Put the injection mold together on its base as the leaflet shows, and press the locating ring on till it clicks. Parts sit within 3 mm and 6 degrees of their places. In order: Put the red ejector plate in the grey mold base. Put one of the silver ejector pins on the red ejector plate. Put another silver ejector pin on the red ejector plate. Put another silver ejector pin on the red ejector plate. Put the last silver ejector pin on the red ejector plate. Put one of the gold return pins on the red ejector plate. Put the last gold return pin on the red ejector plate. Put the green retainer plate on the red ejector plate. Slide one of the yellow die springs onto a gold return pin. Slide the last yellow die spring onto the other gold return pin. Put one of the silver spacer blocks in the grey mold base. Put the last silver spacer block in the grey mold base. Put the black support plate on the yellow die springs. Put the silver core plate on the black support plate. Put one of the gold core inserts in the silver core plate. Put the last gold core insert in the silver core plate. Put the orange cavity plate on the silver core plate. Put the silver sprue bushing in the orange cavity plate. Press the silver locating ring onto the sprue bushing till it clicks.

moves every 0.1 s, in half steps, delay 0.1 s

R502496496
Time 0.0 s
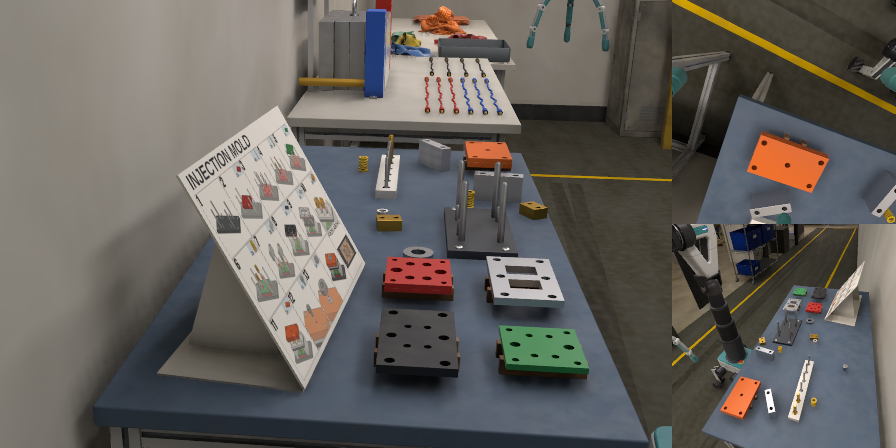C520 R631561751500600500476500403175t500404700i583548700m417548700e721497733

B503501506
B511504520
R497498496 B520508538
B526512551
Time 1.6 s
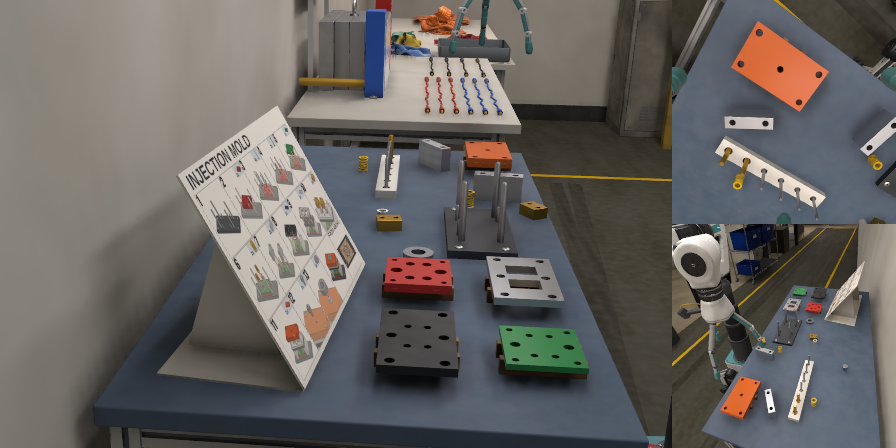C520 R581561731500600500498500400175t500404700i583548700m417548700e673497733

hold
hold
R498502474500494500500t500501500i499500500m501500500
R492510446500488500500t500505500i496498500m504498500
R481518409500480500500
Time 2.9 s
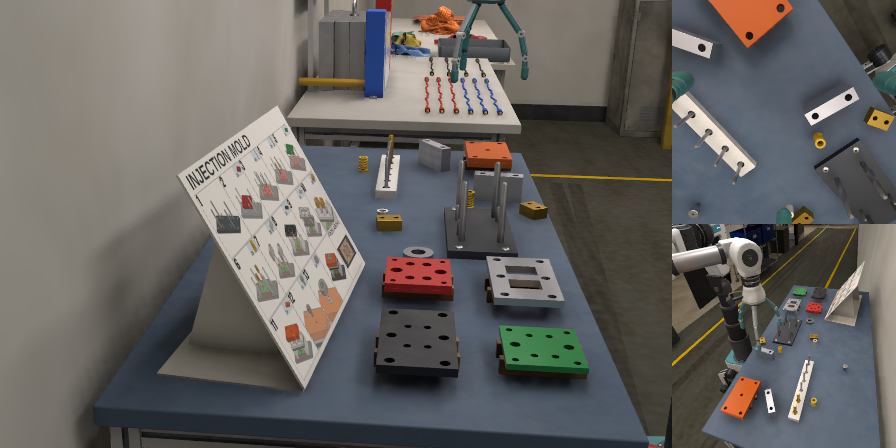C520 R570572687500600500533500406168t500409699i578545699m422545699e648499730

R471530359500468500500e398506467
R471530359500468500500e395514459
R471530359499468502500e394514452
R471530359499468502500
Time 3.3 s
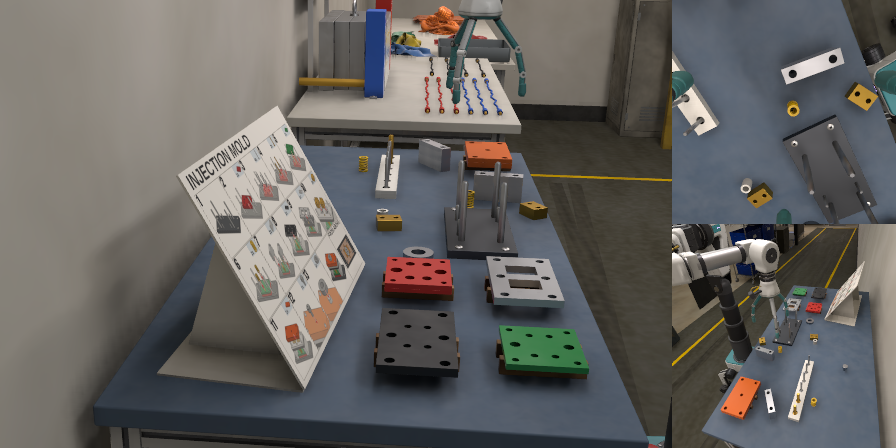C520 R564577664501600501551500414169t500409699i579545699m421545699e629500724

R471532359497468501500
R471528359499468502500
R471530359499466502500
R471530359499466502500e403522414
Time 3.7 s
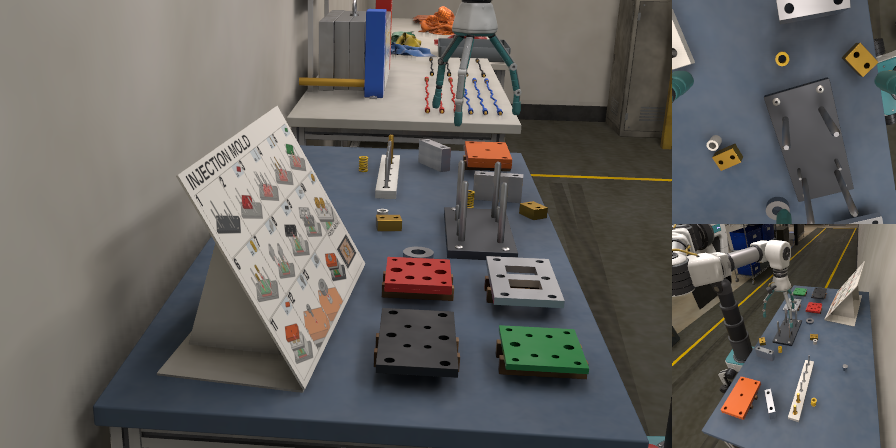C520 R559583641500600500566500425169t500409699i579545699m421545699e610504712

R471532359498466499500e406518407
R471530359498468499500
R471530359499468502500
R473530360499468502500
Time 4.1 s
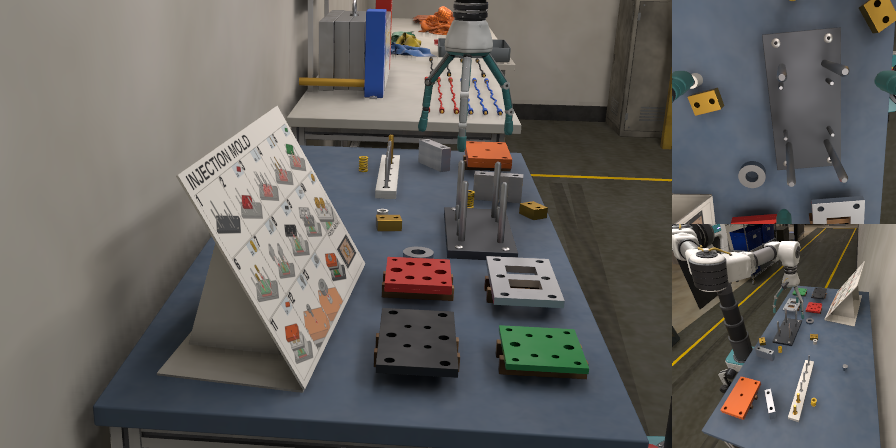C520 R553588617501600500579499439169t500409699i579545699m421545699e593507695

R473532360499468502500
R473534360499468502500
R473538360499468502500e448522379
R472542362499468502500e456520376
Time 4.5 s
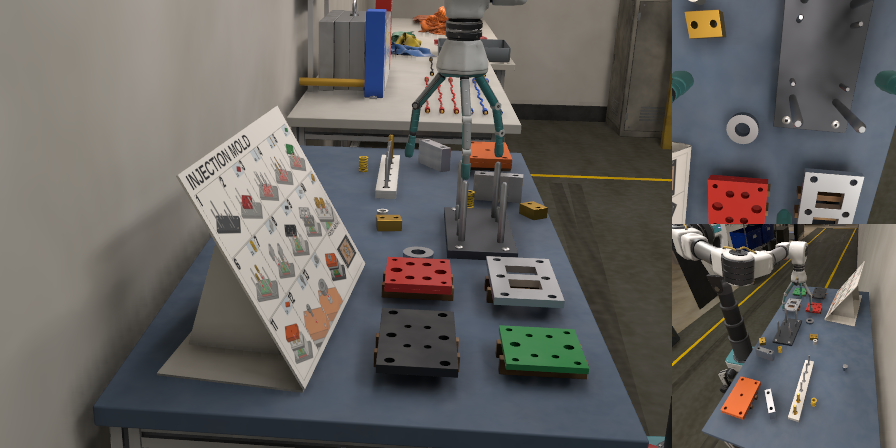C520 R547594594501600501589499455169t500409699i579545699m421545699e582512674

R471548364499468502500
R473554369499470502500
R474560372499470502500
R475562374498470504500
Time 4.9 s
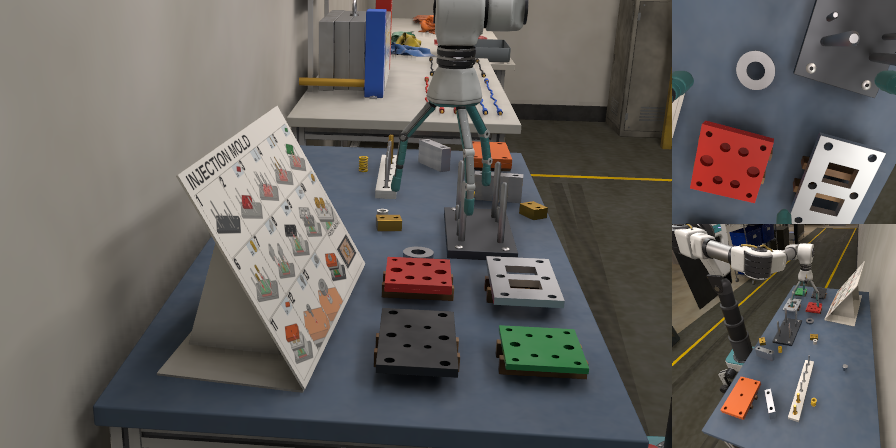C520 R542603571501600501596499472169t500409699i579545699m421545699e576516651

R476564380498472504500
R481554398498476504500
R485542420499482502500
R491524452
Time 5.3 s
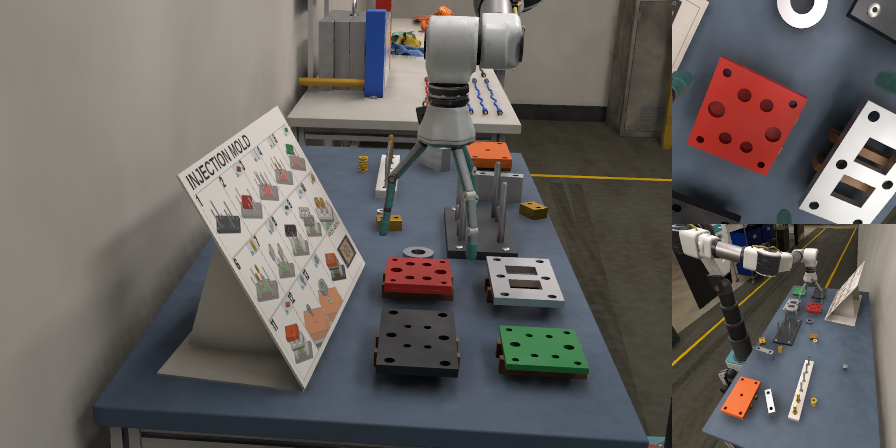C520 R537613552501600501599499488169t500409699i579545699m421545699e576522632

hold
hold
hold
R503498499
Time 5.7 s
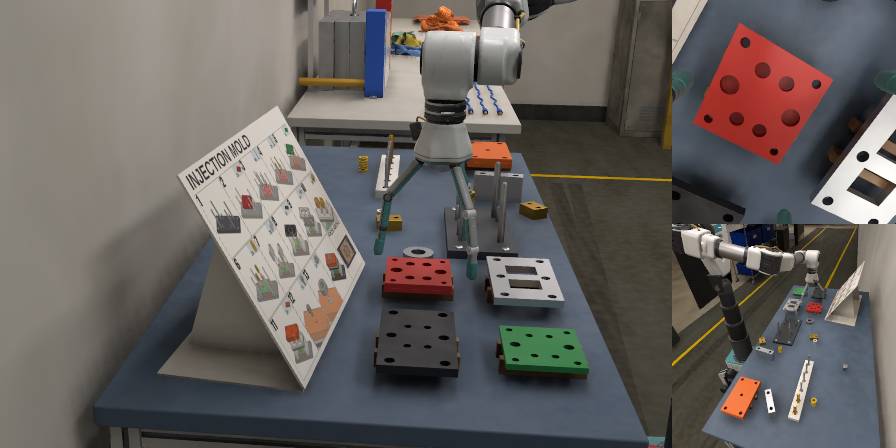C520 R536616548500600500600500491169t500409699i579545699m421545699e577523629

hold
hold
hold
R504496497
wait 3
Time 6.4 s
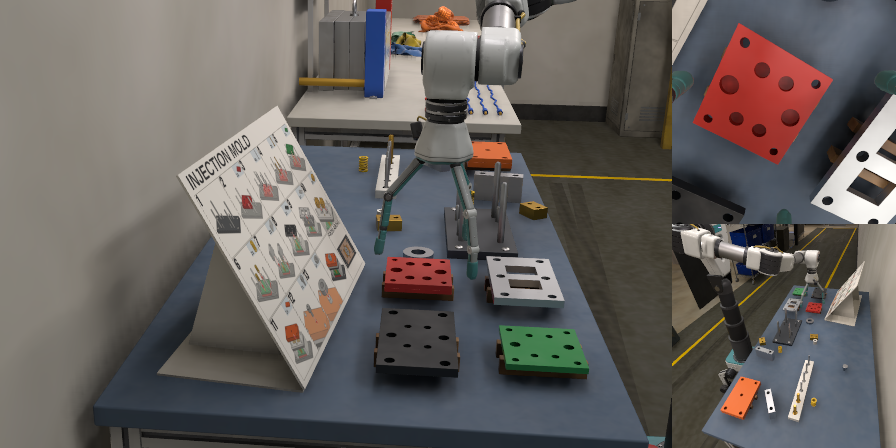C520 R536615548500600500600500491169t500409699i579545699m421545699e577523629

R504512500
R504526505500498500500
R504538505e505516498
R502540505e506518496
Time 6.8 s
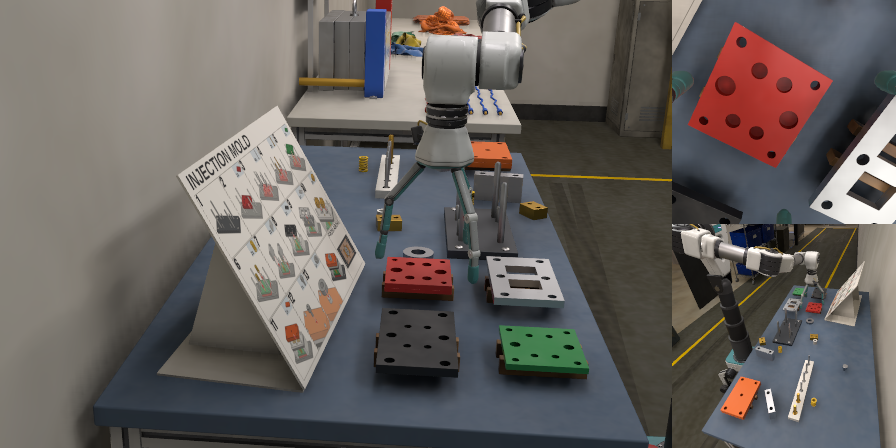C520 R537619549500600500600500491169t500409699i579545699m421545699e577525629

R502536501e507516495
R503530499e507516495
R503520499e505510496
hold
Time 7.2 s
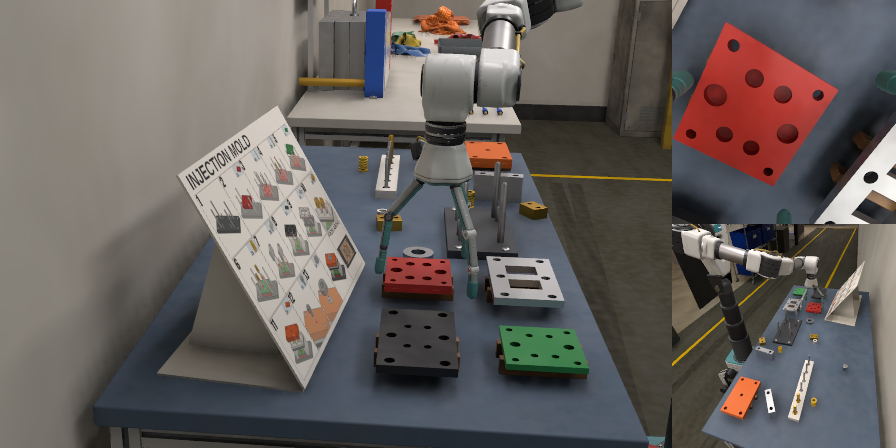C520 R537625549500600500600500492169t500409699i579545699m421545699e578527628

hold
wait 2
Rt500505500i495497500m505497500
hold
Rt500505500i495497500m505497500
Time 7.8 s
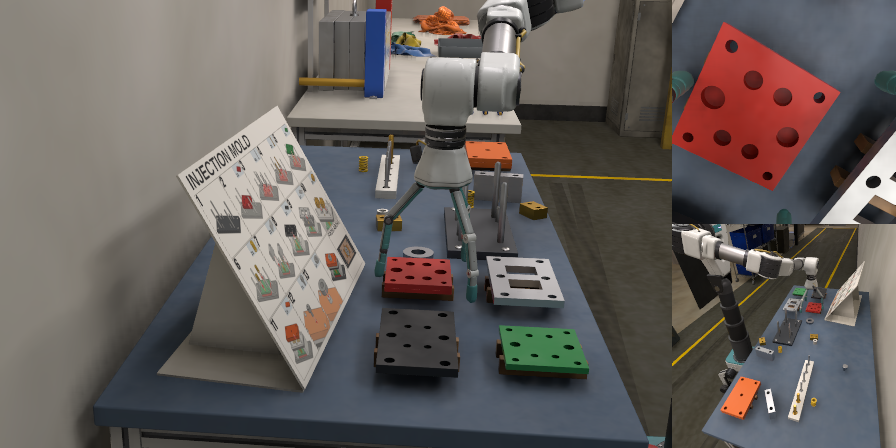C520 R537625549500600500600500492162t500412699i576544699m424544699e578527628

Rt500501500i495497500m505497500
Rt500500501i495497500m505497500
Ri495497500m505497500
Ri495497500m505497500
Rt500499500i495497500m505497500
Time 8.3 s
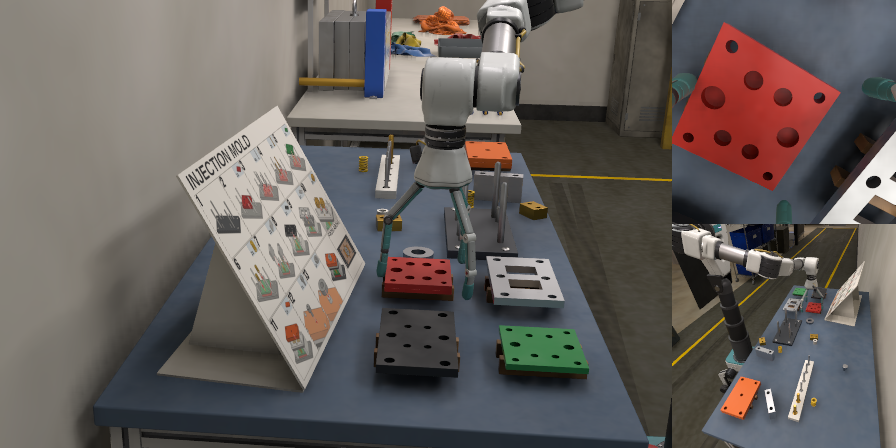C520 R537625549500600500600500492150t500413700i568539699m432539699e578527628

Ri495497500m505497500
Ri495497500m505497500
Ri495497500m505497500
Ri495497500m505497500
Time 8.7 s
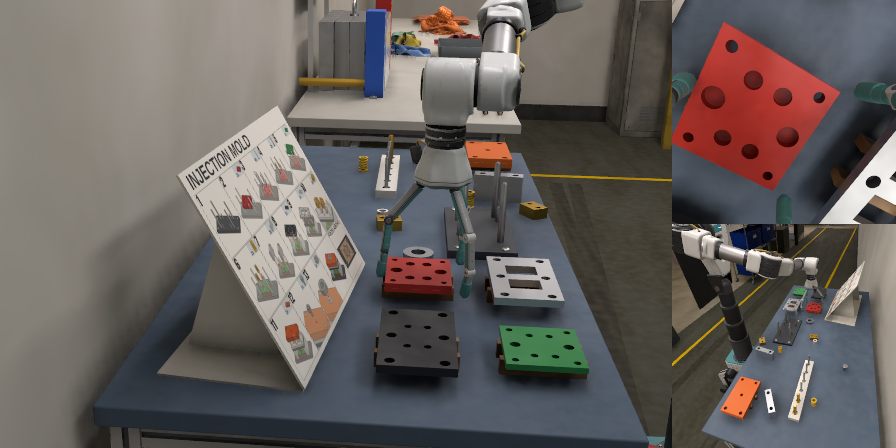C520 R537625549500600500600500492140t500412700i561535699m439535699e578527628

Ri495497500m505497500
Ri495497500m505497500
Ri495497500m505497500
Ri495497500m505497500
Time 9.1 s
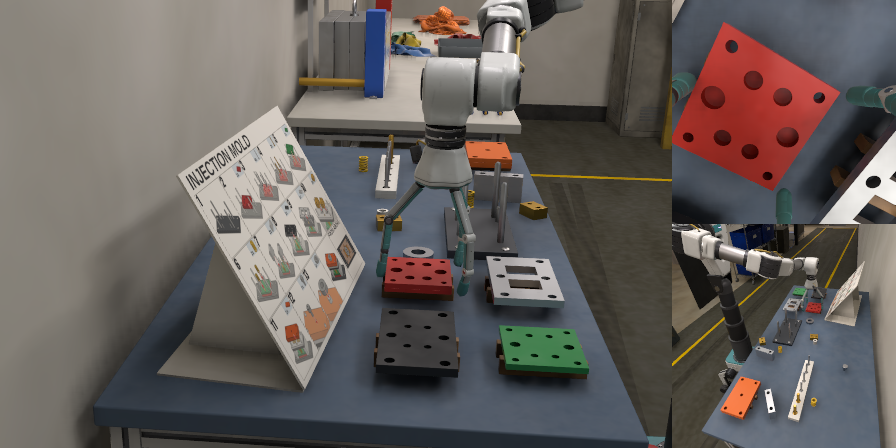C520 R537625549500600500600500492131t500412700i555532699m445532699e578527628

Ri495497500m505497500
Ri495497500m505497500
Ri495497500m505497500
Ri495497500m505497500
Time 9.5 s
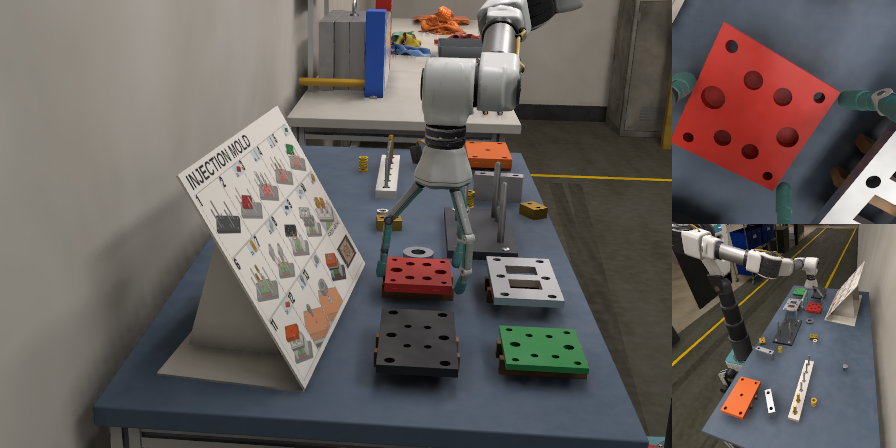C520 R537625549500600500600500492121t500412700i549528699m451528699e578527628

Ri495497500m505497500
Ri495497500m505497500
Ri495497500m505497500
Ri496497500m504497500
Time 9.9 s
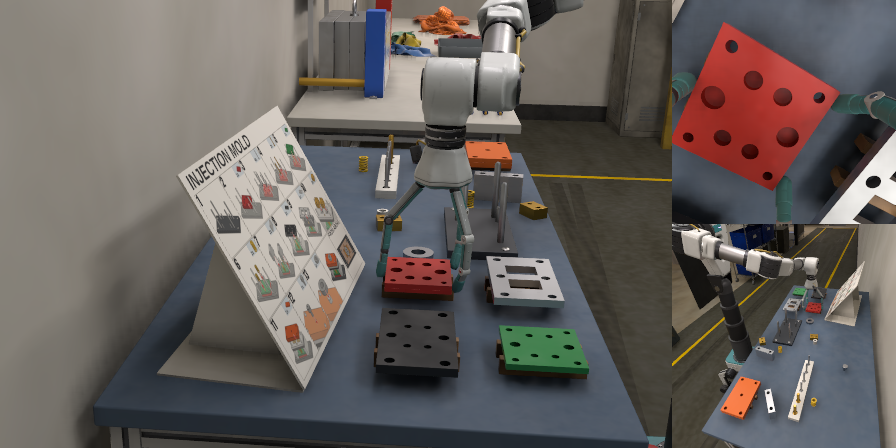C520 R537625549500600500600500492112t500412700i543525699m457525699e578527628

Ri496497500m504497500
Ri496497500m499500500
Ri496497500
Ri496497500
Ri496497500
Ri496497500
hold
R502498496i496497500
Ri496496500
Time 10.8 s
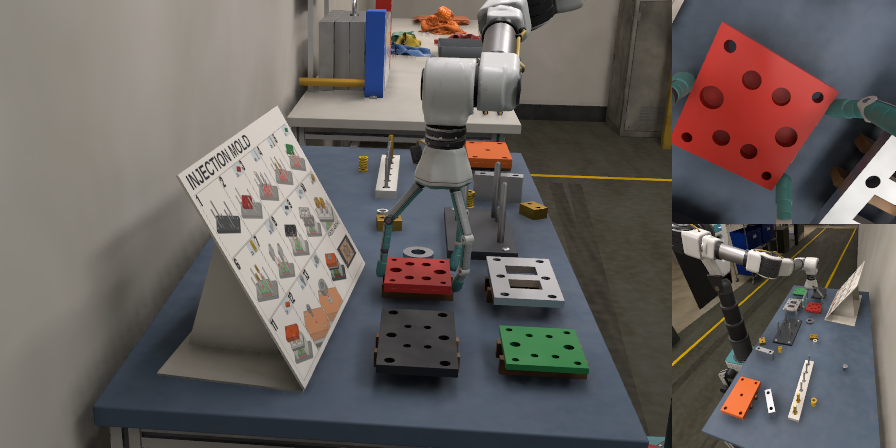C520 R537625549500600500600500491108t500412700i538523700m458524699e578527628

hold
Rt500505501i494495499m507496500
Rt500517503i481488496m521488497
Rt500528504i469481491m532482493
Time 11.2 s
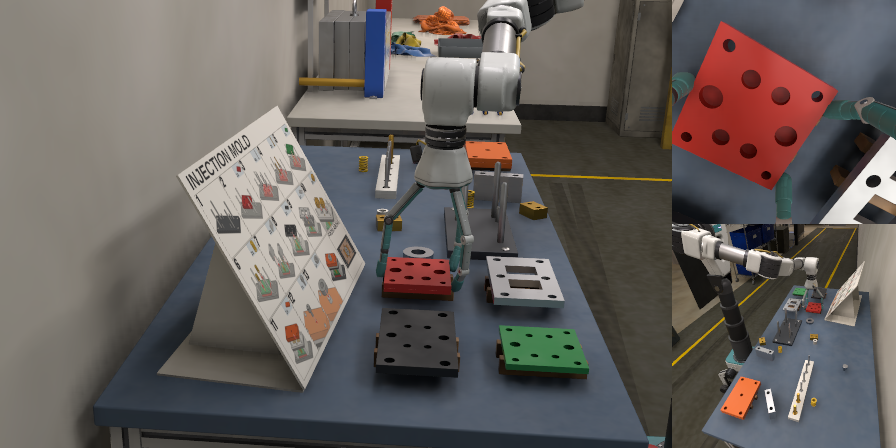C520 R537625549500600500600500491100t500413700i533522699m464522699e578527628

Rt500531504i470479491m528481493
Rt500538502i477476491m521478493
Rt500534502i486474493m512478495
Ri488473494m510476495
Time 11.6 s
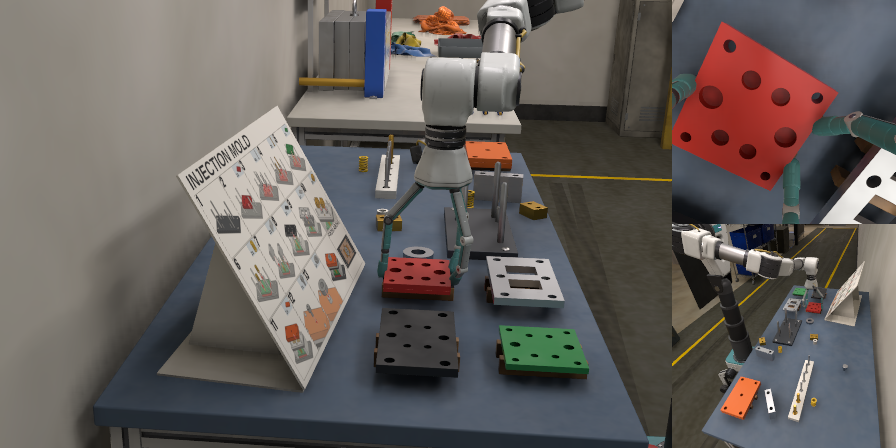C520 R537625549500600500600500492084t500414698i520521697m477521697e578528628

Ri489472494m509476495
Ri490472494m509476495
Ri491472494m508477495
Ri492472494m507477495
Ri493472494
Ri494472494m505477496
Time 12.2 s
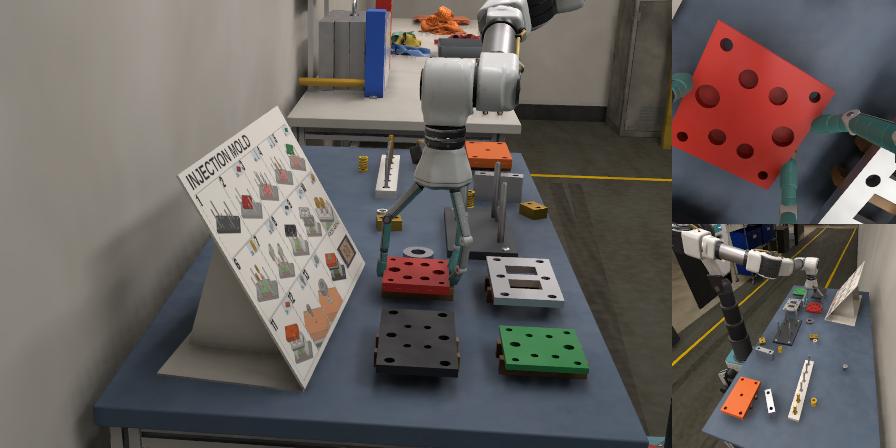C520 R537625549501600500600499492084t500412698i520519697m476518697e578528628

R500496500i495471494m505477496
Rm504476496
hold
Ri495473495m503476496
hold
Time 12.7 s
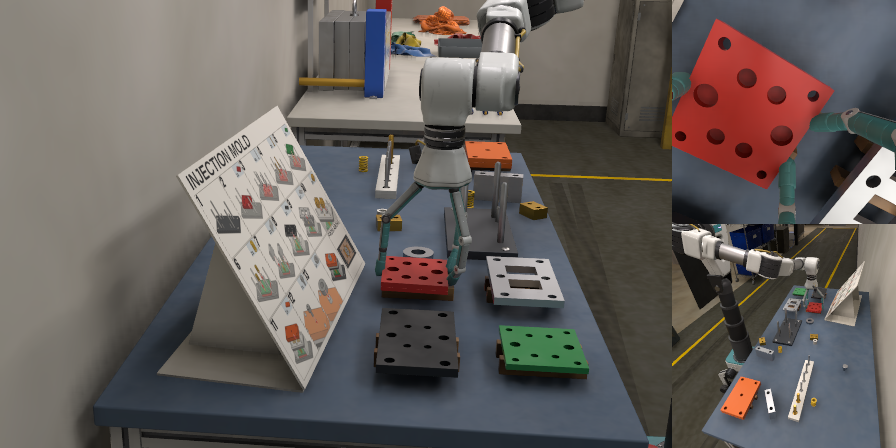C520 R537625549501600500600499492085t500411697i521518698m475517698e578527628

hold
R501480498
R502462501
R508446515
R515438537
R522432566
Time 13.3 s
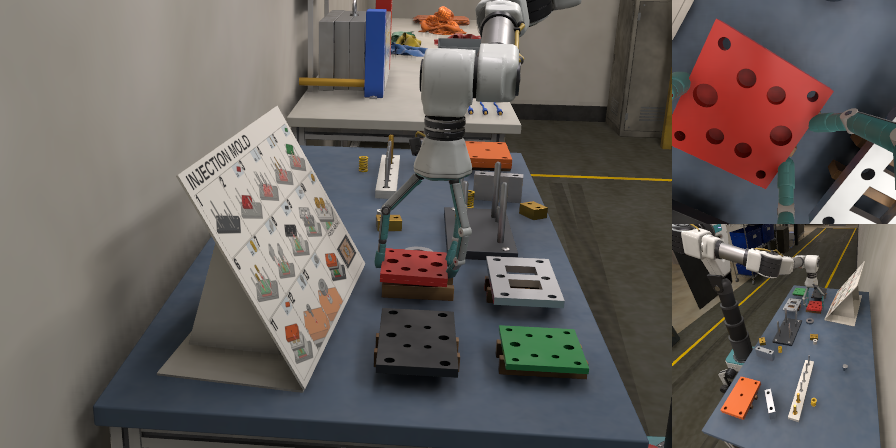C520 R537620551500600500600500492085t500410697i520517698m475517698e577524632

R528422586
R531418601e497452620
R534416610e504450623
R536422613e513454624
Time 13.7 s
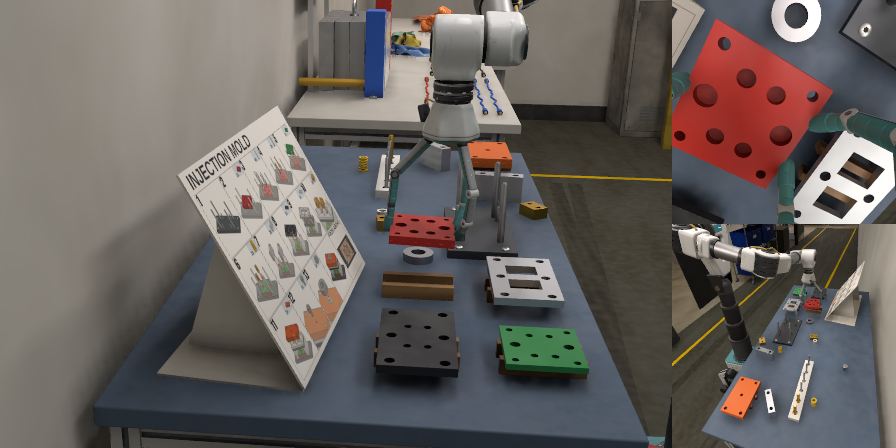C520 R541608565500600500600500492085t500410697i520517698m475517698e576517652

R538432619e522460624
R541446622e531464624
R540458627
R540474627
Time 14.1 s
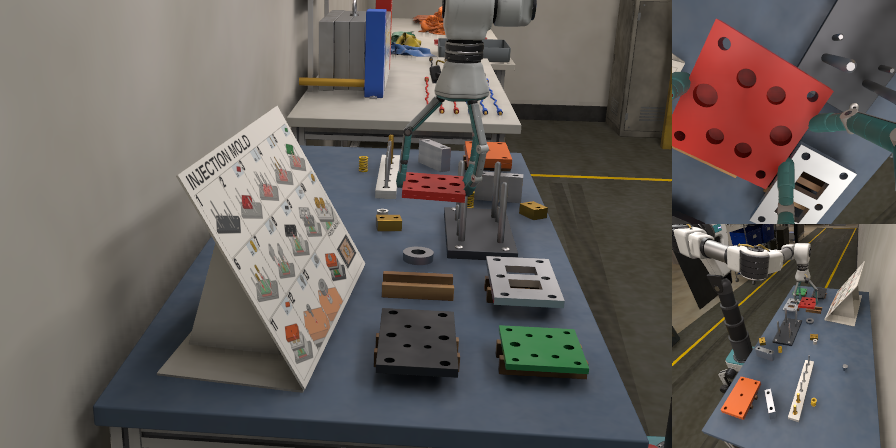C520 R548597585500600499600500491085t500410697i520517698m475517698e581511673

R540484624
R534494605
R528498582
R516498547
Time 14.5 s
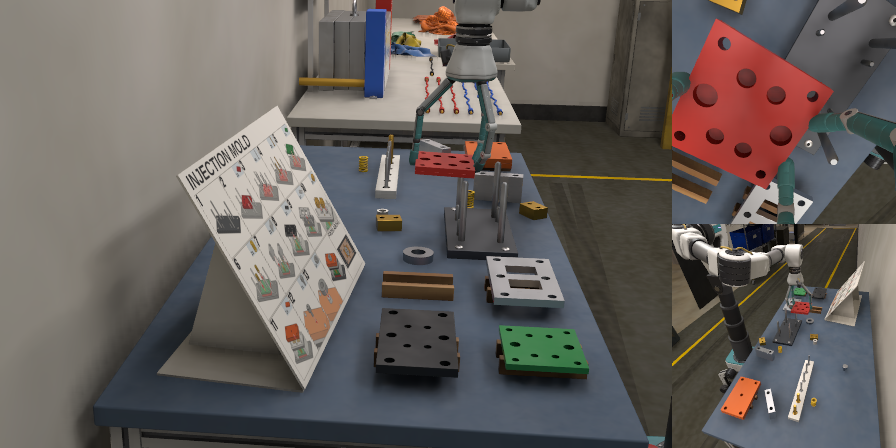C520 R554595606500600499600500491085t500410697i520517698m475517698e590509691

R510498521
hold
hold
hold
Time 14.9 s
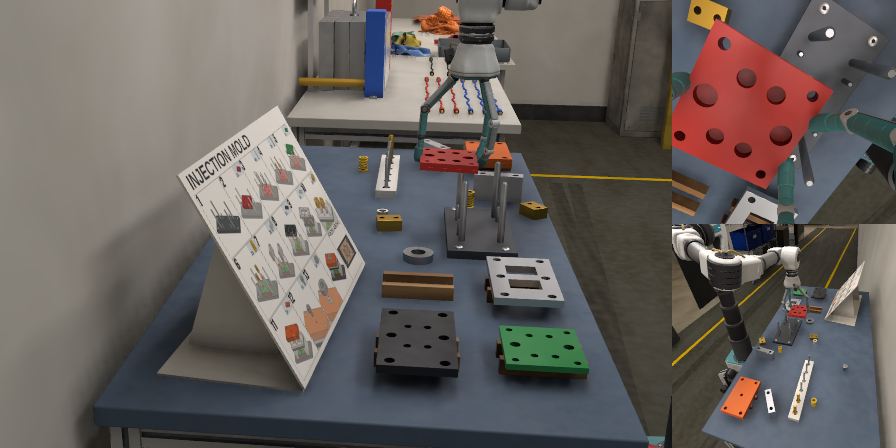C520 R555595610501600500600499492085t500410697i520517698m475517698e592509693

R510476498
R523462503501500498500
R553466511e520480531
R578494520500498496500t500539505i495473494e528494537
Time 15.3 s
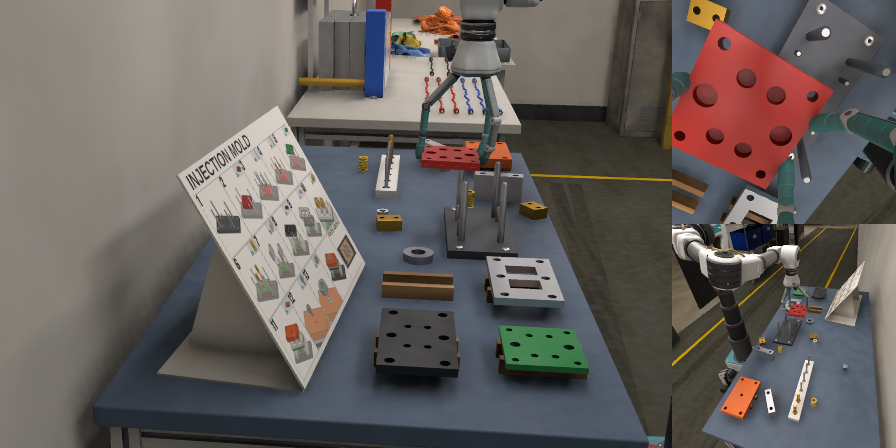C520 R557592610501600500600499492085t500410697i520517698m475517698e593507694

R579536521
R563572517501498498500
R540596509
R523602503
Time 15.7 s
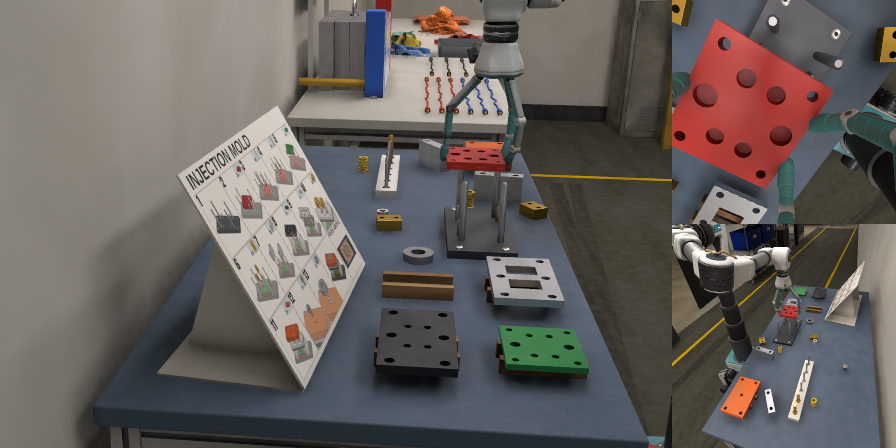C520 R569599614503600500600497493085t500410697i520517698m475517698e597512698

R513592500
R510572498
R505544498
hold
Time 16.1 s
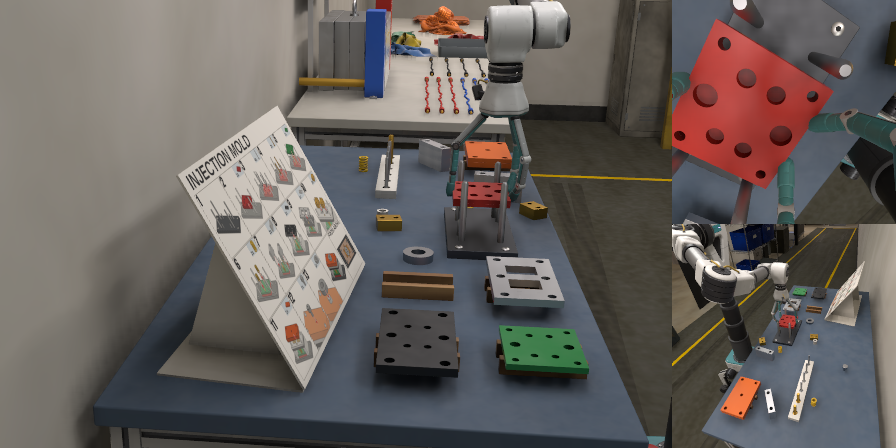C520 R571615614503600500600497493085t500410697i520517698m475517698e598520697

hold
hold
hold
R503498499
R503502499
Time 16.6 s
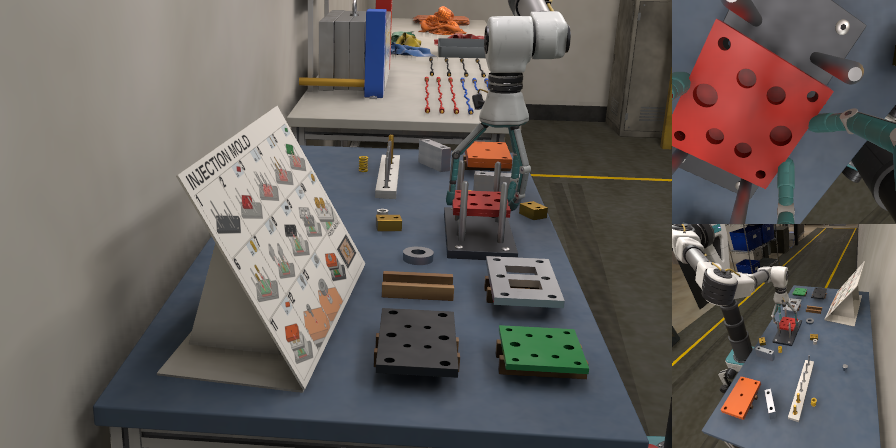C520 R571616614503600500600497493085t500410697i520517698m475517698e598520697

R503506499
R503510499
R504510497500498500500
R504510497
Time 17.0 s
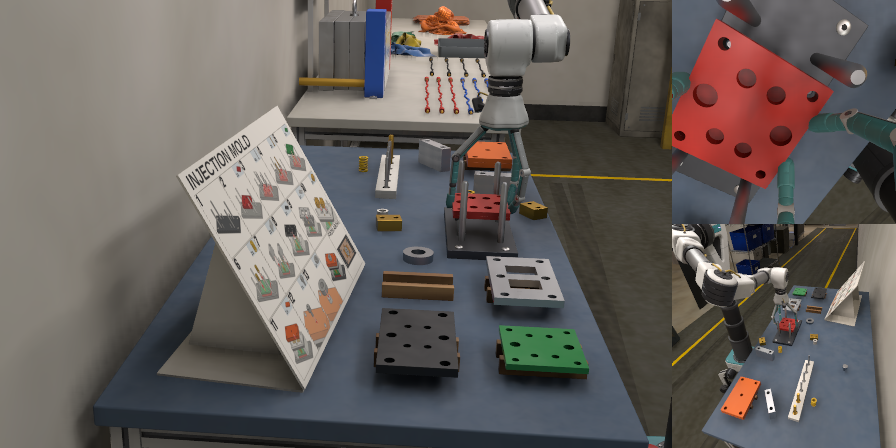C520 R572618614503600500600497493085t500410697i520517698m475517698e598522697

R502508496
R501508498499500502500
R501510498
R501510498
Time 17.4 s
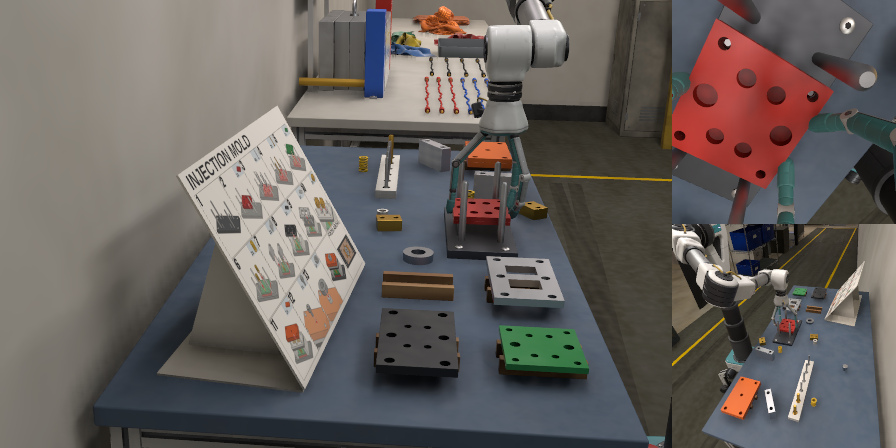C520 R572621614503600500600497493085t500410697i520517698m475517698e599523697

R501510498
R503508499
R503510499
R504510497
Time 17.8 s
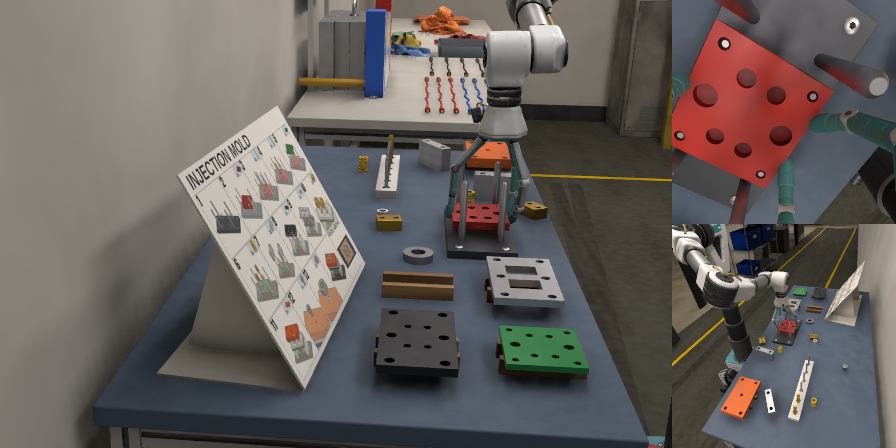C520 R572623614503600500600497493085t500410697i520517698m475517698e599524697

R502510496
R502508496
R501508498
R501508498
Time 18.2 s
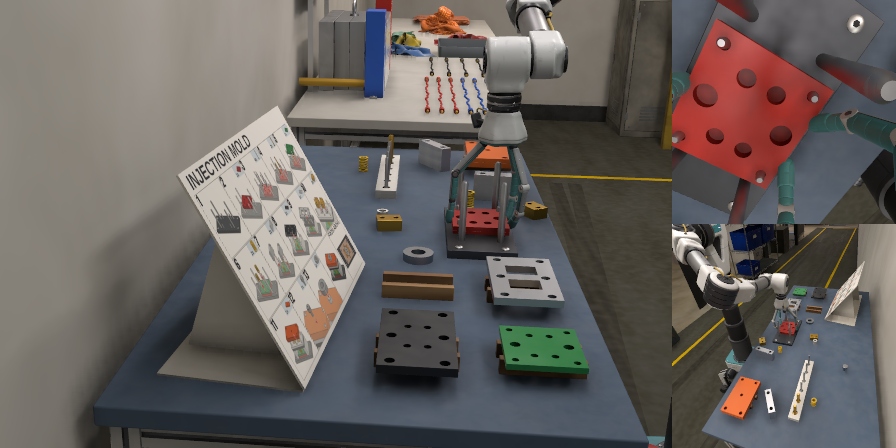C520 R572625614503600500600497493085t500410697i520517698m475517698e599525696

R501508498
hold
hold
hold
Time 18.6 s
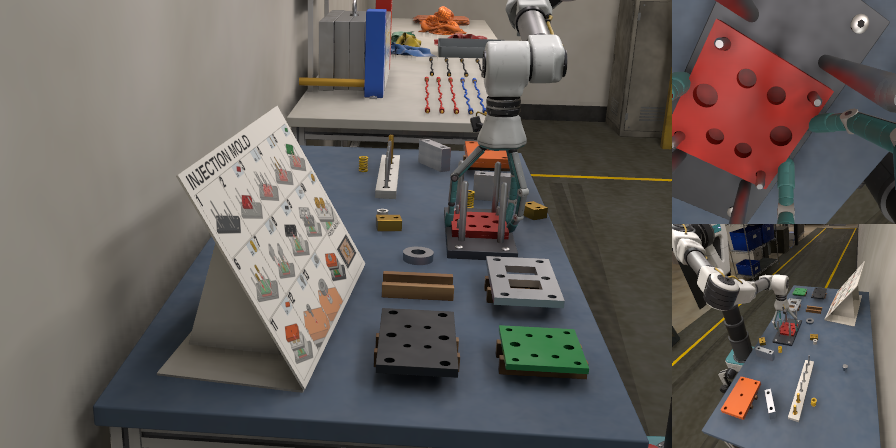C520 R571627614503600500600497493085t500410697i520518698m475518698e599526696

R503500499500500500500t500520504i495491498m504492498
Rt500501500i500500501m500500501
Rt500499500i501500500m499500500
Rt500498500i502500500m498500500
Rt500499501i503500500m497500500
Rt500499501i504500500m497501500
Rt500496501i515505500m486506500
Rt500493502i529511501m477511501
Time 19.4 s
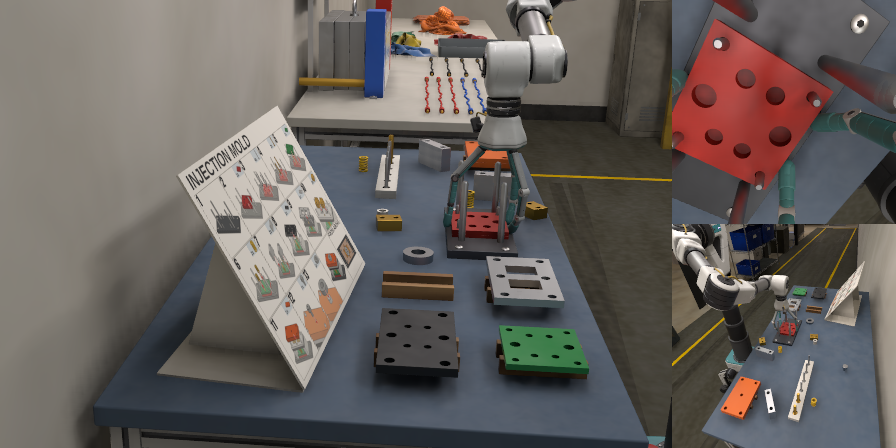C520 R571627614503600500600497493093t500406697i523520698m472519698e599526696

Rt500495502i532514501m470515501
Ri531515501m469516501
Rt500502501i528515500m472515500
Rt500503501i520511500m482510500
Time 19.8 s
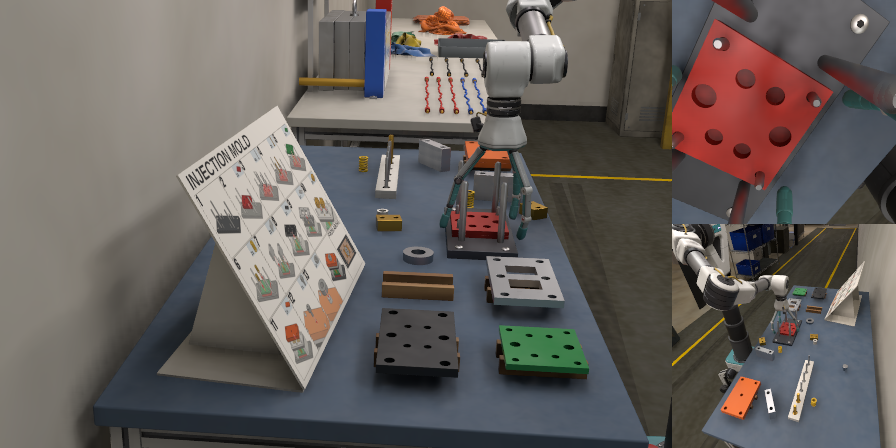C520 R571627614503600500600497493152t500400699i562537700m435537700e599526696

Rt500504501
Rt500504501
Rt500504501
R504498497t500504501
Rt500504501
Rt500504501
Rt500504501
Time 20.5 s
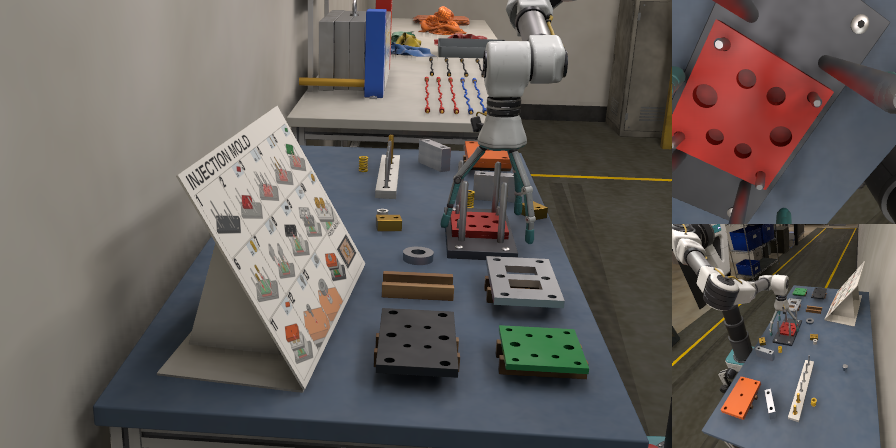C520 R571627614503600500600497493171t500404699i578545700m422545700e599526696

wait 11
Rt500501501
hold
hold
Rt500502500
hold
hold
hold
hold
hold
hold
Rt500501501
hold
hold
hold
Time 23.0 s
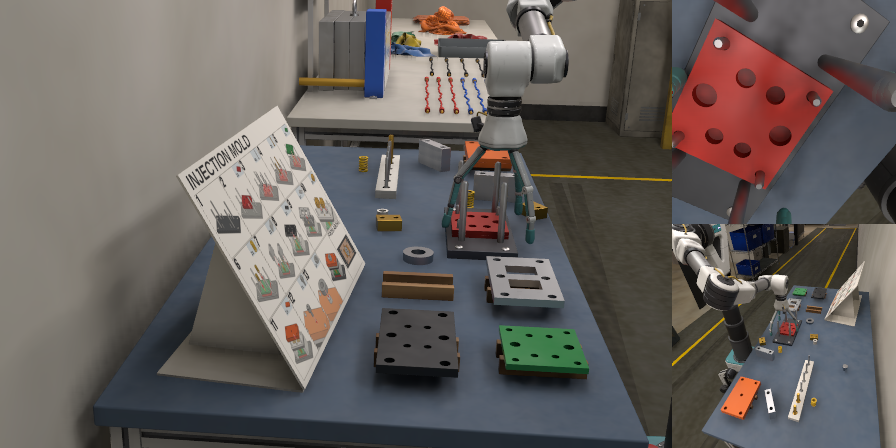C520 R571627614503600500600497493171t500404699i578545700m422545700e599526696

hold
Rt500501500
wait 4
R501492498e497490501
R501482498
R501472498
R501466498
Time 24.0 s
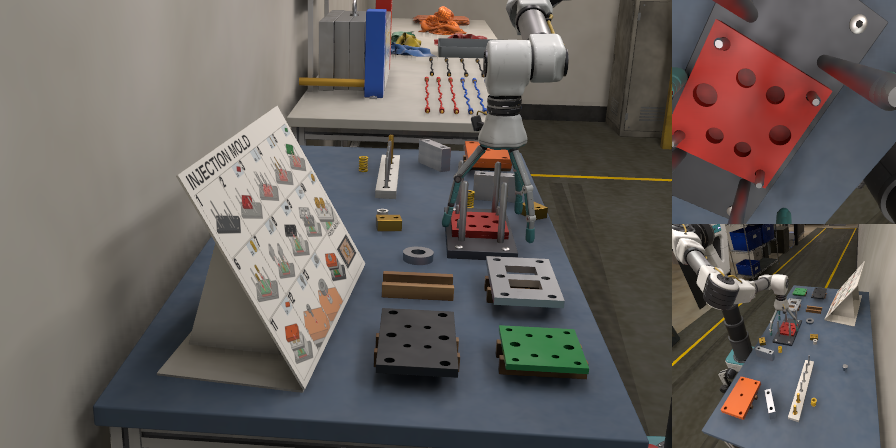C520 R572625614503600500600497493171t500404700i578545700m422545700e599524696

R503470499t500499500
hold
hold
hold
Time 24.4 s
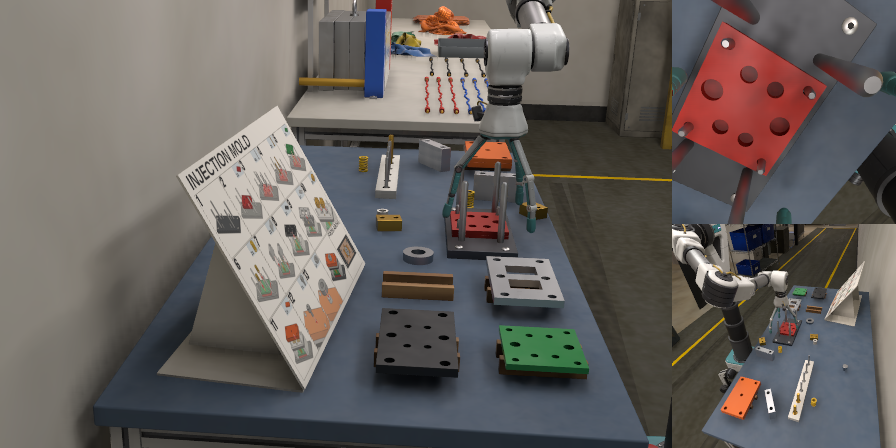C520 R572621614503600500600497493171t500403700i578545700m422545700e599522697

hold
hold
R501476498t500506500i496497500m504498500
R500452500t500511500i491494500m509495500
R496420503t500511500i490494500m510495500
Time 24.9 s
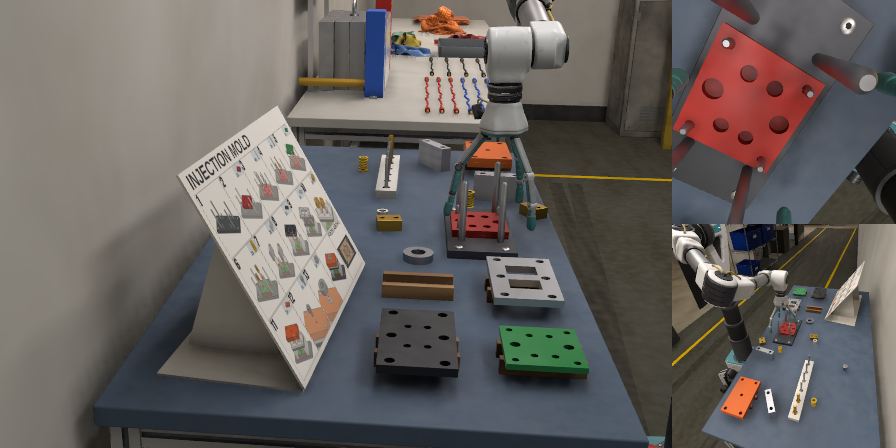C520 R571618614503600500600497493160t500410700i573542700m427542700e599521698

R495404506t500511500i491494500m509495500
R494400508t500511500i491494500m509495500
R493408510502500501500t500511500i490494500m509494500
R485428519t500511500i490495500m509494500
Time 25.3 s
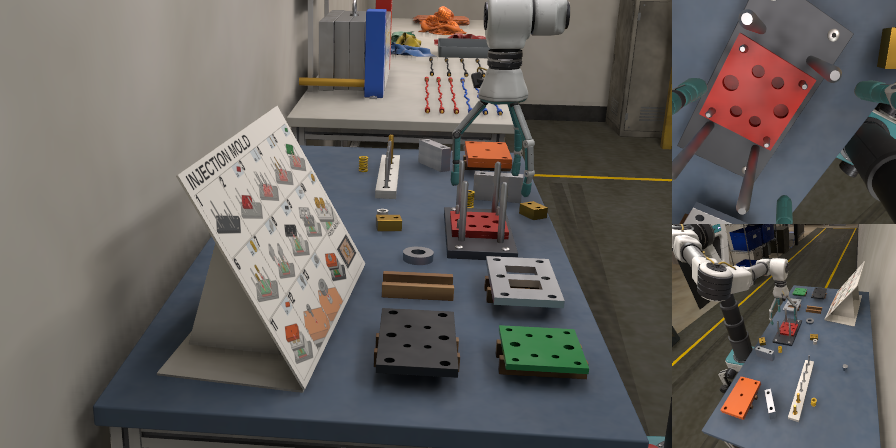C520 R570603616503600500600497493130t500425700i560534700m439535700e599513701

R475448532t500511500i490495500m509494500
R456470554500500500500t500511500i490495500m510495500e527472534
R443484572t500511500i490494500m510495500e533478537
R430494588499500502500t500511500i490494500m510495500e538482540
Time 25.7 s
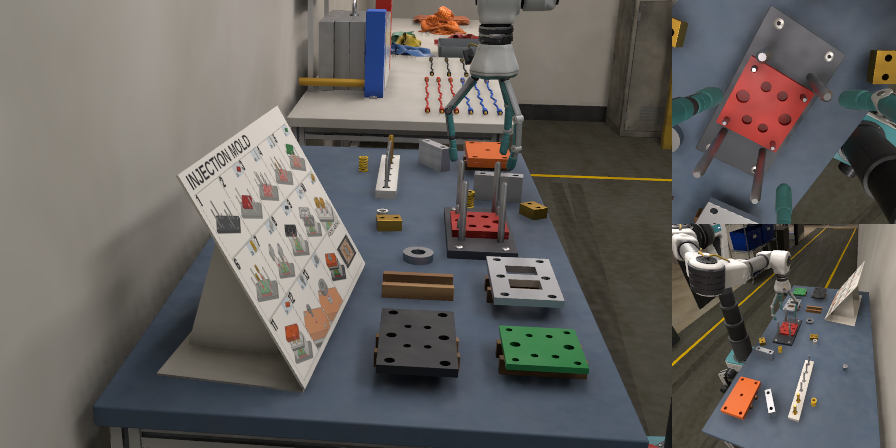C520 R564596624502600500600498493102t500439700i548528700m451528700e602508705

R422496599t500511500i490494500m510494500e537484537
R417498604501500503500t500511500i490494500m510494500
R415502607t500512500i490494500m510494500
R416506605t500512500i489494500m510494500
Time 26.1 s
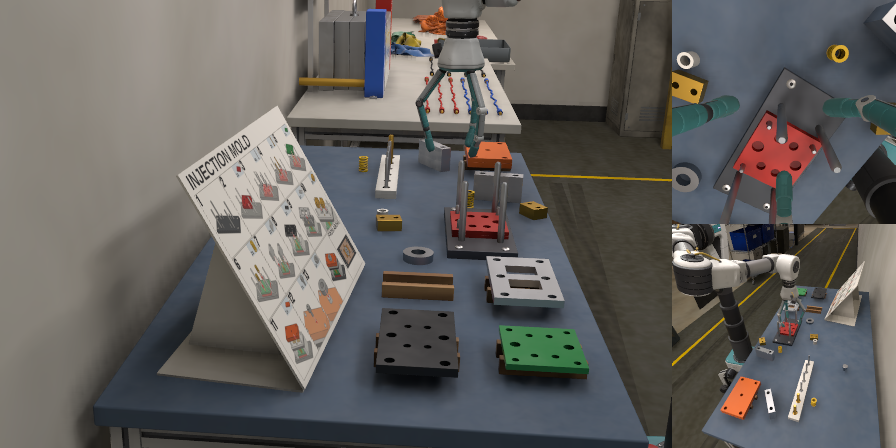C520 R550596642502600499600498493073t500454700i535520700m464521700e608506710

R415510607t500512500i489494500m511494500
R416516605501500503500t500513500i489494500m511494500
R417520604t500513500i489493500m511493500
R421526601t500513500i489493500m511493500e494504495
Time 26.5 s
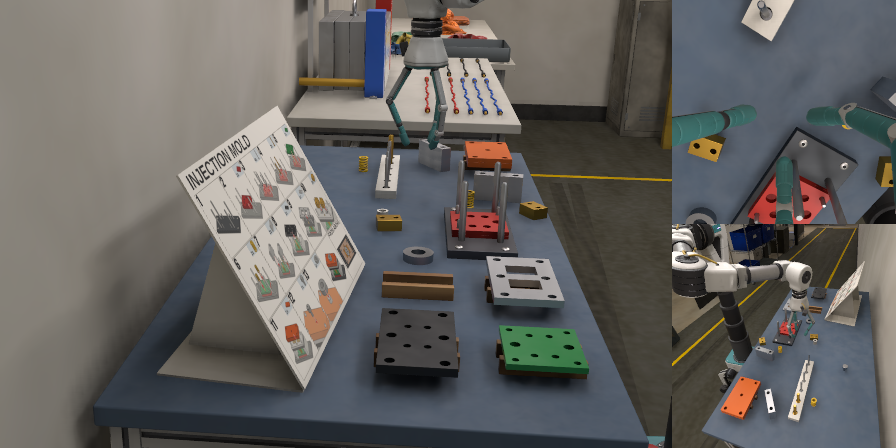C520 R536599660502600499600498493041t500471700i521513700m477514700e609507711

R425528597t500513500i495497500m510494500
R435524581t500506500i495497500m505497500
R450518562501500503500t500506500m503498500
R472510537t500508497i488493496m510494496
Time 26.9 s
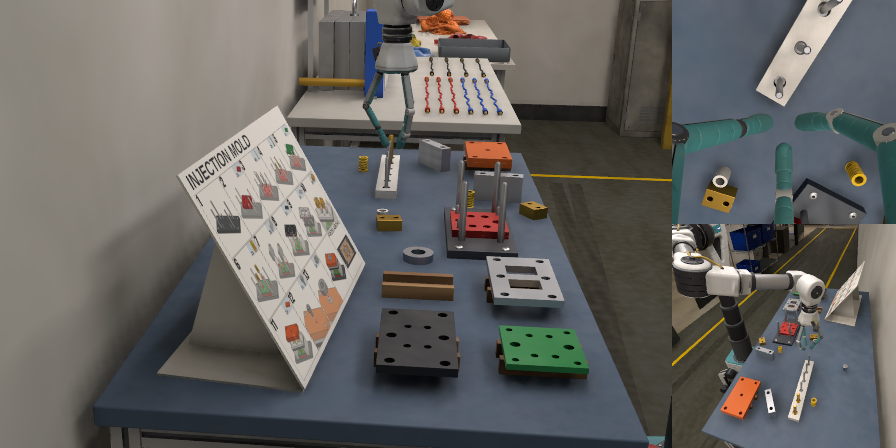C520 R525604675502600499600498493020t500483700i514508700m486508700e607508709

Rt500503500i499500500m501499500
hold
Rt500497501
hold
